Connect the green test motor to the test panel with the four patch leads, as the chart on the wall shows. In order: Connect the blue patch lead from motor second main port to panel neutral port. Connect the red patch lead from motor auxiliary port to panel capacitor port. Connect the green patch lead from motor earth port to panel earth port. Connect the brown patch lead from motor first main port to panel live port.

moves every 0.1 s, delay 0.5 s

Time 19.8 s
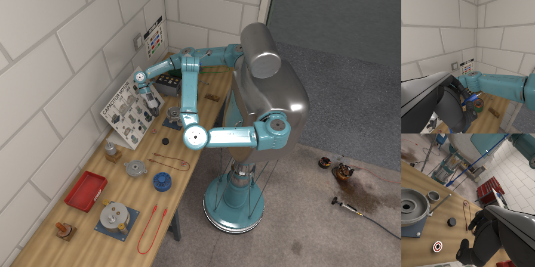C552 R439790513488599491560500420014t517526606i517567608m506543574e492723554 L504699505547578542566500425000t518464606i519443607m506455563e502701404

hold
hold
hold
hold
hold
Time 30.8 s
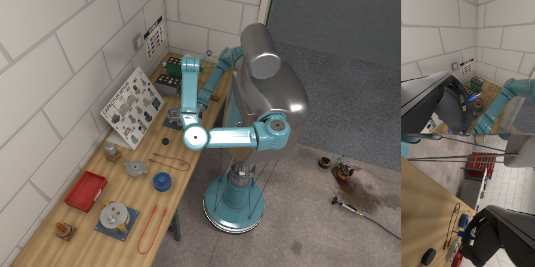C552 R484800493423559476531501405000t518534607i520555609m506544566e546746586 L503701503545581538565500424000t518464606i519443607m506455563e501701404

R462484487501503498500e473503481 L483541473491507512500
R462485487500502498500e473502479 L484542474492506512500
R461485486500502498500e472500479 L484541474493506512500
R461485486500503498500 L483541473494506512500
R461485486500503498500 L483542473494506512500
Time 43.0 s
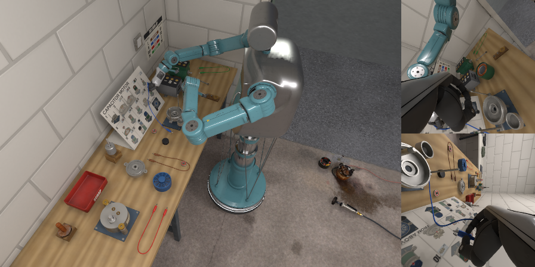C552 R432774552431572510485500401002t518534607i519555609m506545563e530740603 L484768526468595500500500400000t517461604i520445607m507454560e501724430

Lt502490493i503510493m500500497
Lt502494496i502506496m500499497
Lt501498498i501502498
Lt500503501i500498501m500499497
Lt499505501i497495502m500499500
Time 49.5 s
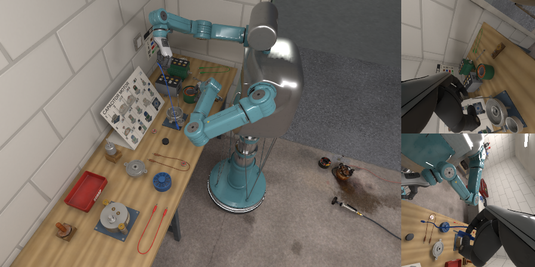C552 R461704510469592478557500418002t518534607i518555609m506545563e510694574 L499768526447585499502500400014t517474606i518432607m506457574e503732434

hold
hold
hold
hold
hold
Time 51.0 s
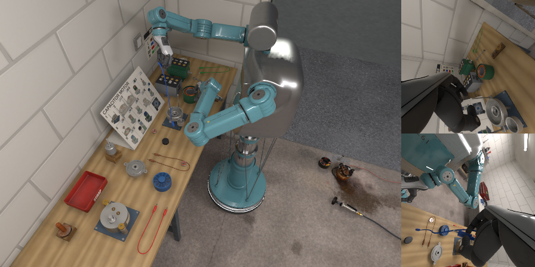C552 R462703509470592477559499419002t518534607i518555609m506545563e510692572 L499768527447585499502500400014t517474606i518432607m506457574e503732434

hold
hold
hold
hold
hold
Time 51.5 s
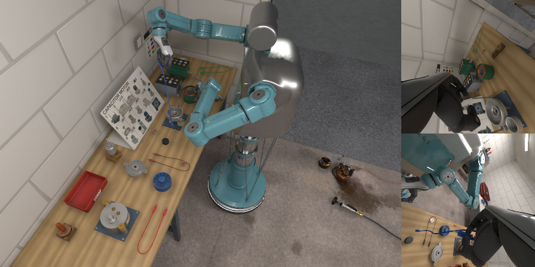C552 R462703509470593477559500419002t518534607i518555609m506545563e510691571 L499768527447585499502500400014t517474606i518432607m506457574e503732434

hold
hold
hold
hold
hold
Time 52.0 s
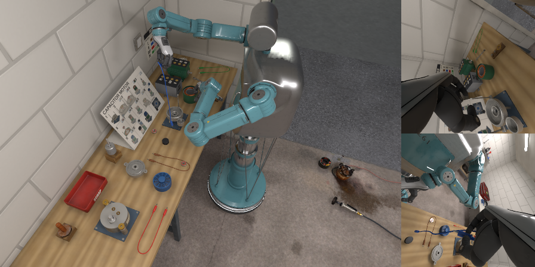C552 R462703509470593477559500419002t518534607i518555609m506545563e510691571 L499768527447585499502500400014t517474606i518432607m506457574e503732434

hold
hold
hold
hold
hold
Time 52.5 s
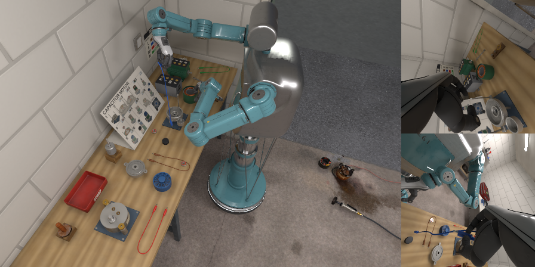C552 R462703509470593477559500419002t518534607i518555609m506545563e510691571 L499768527447585499502500400014t517474606i518432607m506457574e503732434

hold
hold
hold
hold
hold
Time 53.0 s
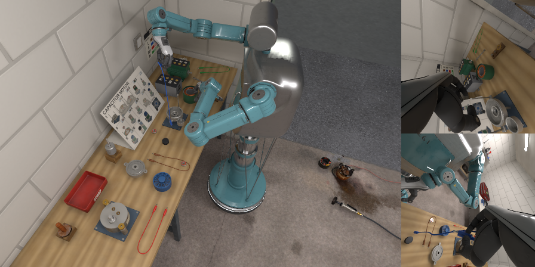C552 R462703509470593477559500419002t518534607i518555609m506545563e510691571 L499768527447585499502500400014t517474606i518432607m506457574e503732434

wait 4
L498505491500502504500t499507500i499494500
L496511480500503507500
L494517469500504509500
L490521462501505509500e520500453
L486523458501505509500e524496449
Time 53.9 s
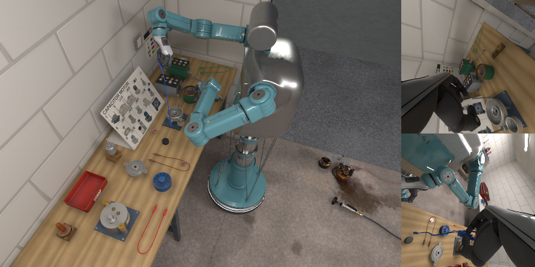C552 R462703509470593477559500419002t518534607i518555609m506545563e510691571 L499768526447585499502500400014t517474606i518432607m506457574e503732434

L481524459501504509500e526494452
L474522464501504509500
L467519470501504508500
L465513480501503507500
L467507490501502505500
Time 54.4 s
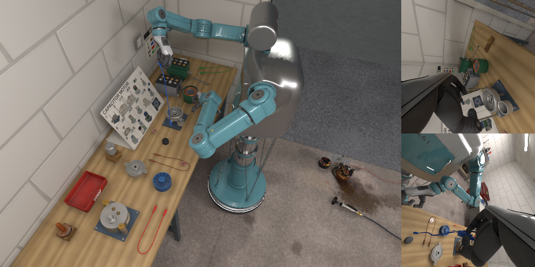C552 R462703509470593477559500419002t518534607i518555609m506545563e510692571 L494777511435576504495501400024t516480606i517426608m506457574e512733414

L474503497
L482501500500501501500
L491500501
hold
hold
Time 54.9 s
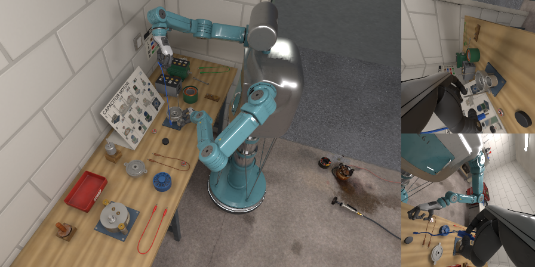C552 R462703509470593477559500419002t518534607i518555609m506545563e510691571 L476785497426566510488501401024t516480606i517426608m506457574e519730401

hold
L495503500
L490506499
L488508499
L487508500500500501500
L487508501
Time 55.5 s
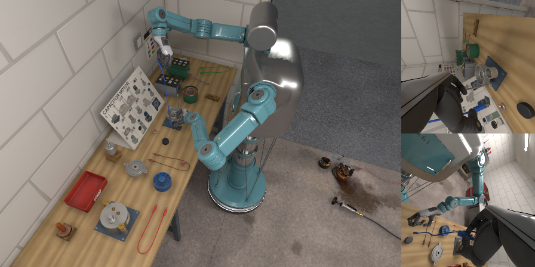C552 R462703509470593477559500419002t518534607i518555609m506545563e510691571 L473785497426566510488501401024t516480606i517426608m506457574e518729402

L487508502t500498500i500503500
L490507502t500496500i500505500
L492505501
L496503500i500504500
Lt500497500
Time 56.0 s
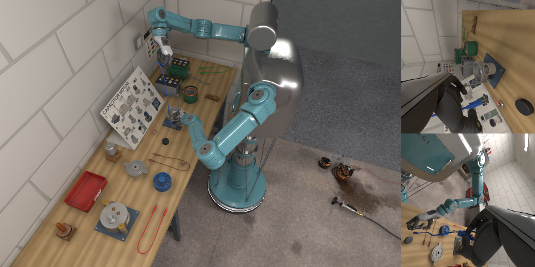C552 R462703509470593477559500419002t518534607i518555609m506545563e510691571 L467789497425566510488501401024t516480606i517426608m506457574e517730404

Li500502500
Lt501497500i501504500
Lt501497500i501505500
Lt501497500i501505500
Lt500497500i500505500
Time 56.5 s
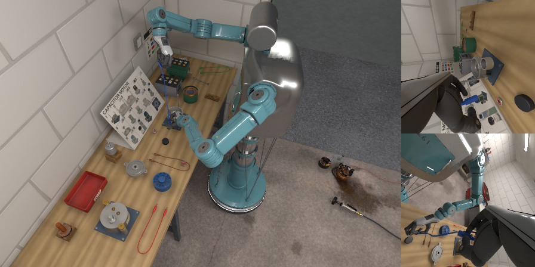C552 R462703509470593477559500419002t518534607i518555609m506545563e510691571 L463791498425565510488501401017t516476606i517431608m506457574e516731406

Lt500497500i500505500
Lt500497500i500505500
Lt500497500i500505500
Lt500497500i500505500
Lt500497500i500505500
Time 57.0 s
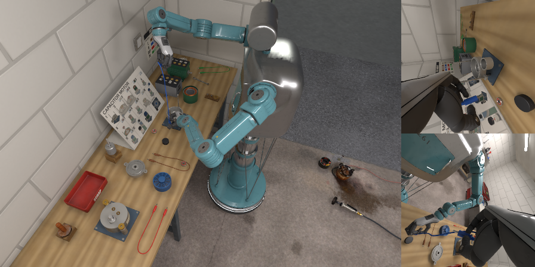C552 R462703509470593477559500419002t518534607i518555609m506545563e510691571 L463791498425565510488501401010t517472606i518437608m506457574e516731406

Lt501496500i501505500
Lt501497498i501504497
Lt502489494i503511492m500500498
Lt502481488i504517486m500500497
Lt501484490i503515489m500500497
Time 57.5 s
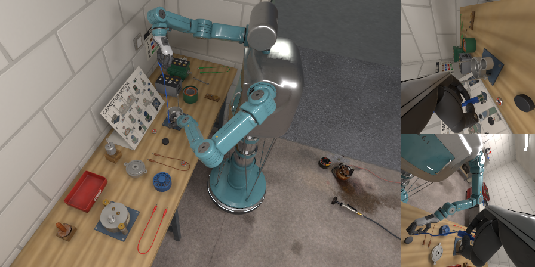C552 R462703509470593477559500419002t518534607i518555609m506545563e510691571 L463791498425565510488501401002t517467606i518444608m506457574e516731406

Lt501488493i503512492m500500497
Lt500490494i502511493m500500497
Lm500500497
Lm500500497
hold
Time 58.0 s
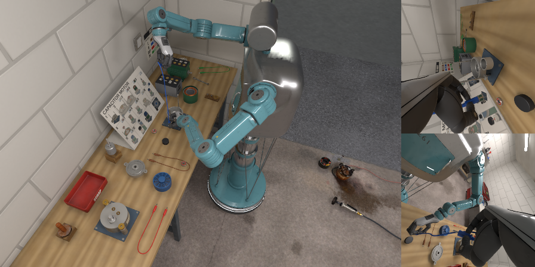C552 R462703509470593477559500419002t518534607i518555609m506545563e510691571 L463791498425565510488501401001t518466607i519444608m506457572e516731406

Lt502490494m500500497
hold
Lm500500497
hold
hold
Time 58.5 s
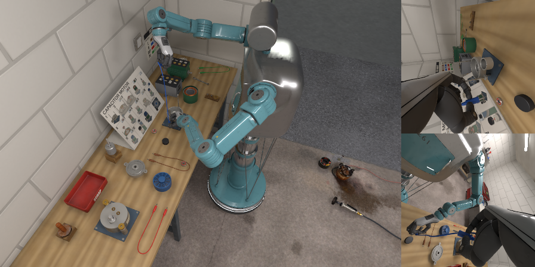C552 R462703509470593477559500419002t518534607i518555609m506545563e510691571 L463791498425565510488501401000t517466606i524445609m506457567e516731406

Lt503490494i497511492m500499499
hold
hold
hold
Li502510493m500499499
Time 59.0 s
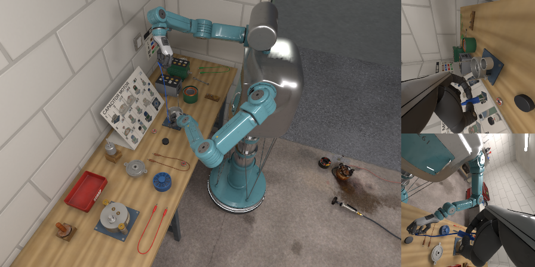C552 R462703509470593477559500419002t518534607i518555609m506545563e510691571 L463791498425565510488501401000t517466607i524445609m506457564e516731406

hold
hold
hold
hold
hold
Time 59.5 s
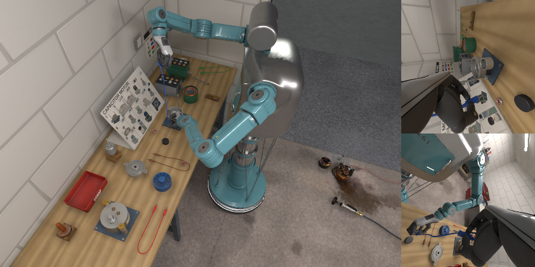C552 R462703509470593477559500419002t518534607i518555609m506545563e510691571 L463791498425565510488501401001t519466607i519444608m506455562e516731406

R496507505499504502500e500506513 L498496500501500501500
R492515511498508504500 L496491501501500503500
R488525519497511505500 L494487503500500504500
R484532524496512506500 L491484506500500504500
R482538528496512506500 L489483509501501504500
R481539529497512505500 L489484511501501504500
R481540529497511505500 L490486513500502503500
R481540528498510505500 L489488514500503503500
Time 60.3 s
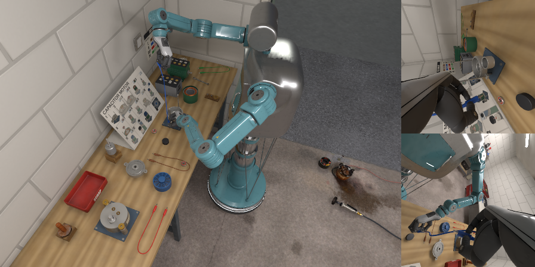C552 R460707512465591478553500415002t518534607i518555609m506545563e510698580 L462789498423563511488502401001t519466607i519444608m506455562e516730406

R481540529499510505500 L489490516500504503500
R481540529499510505500 L489492517500503503500
R481540529499510506500e514521517 L490493517500503503500
R481540528499510506500 L491494518500503503500
R481540528499510505500 L490495519501503503500
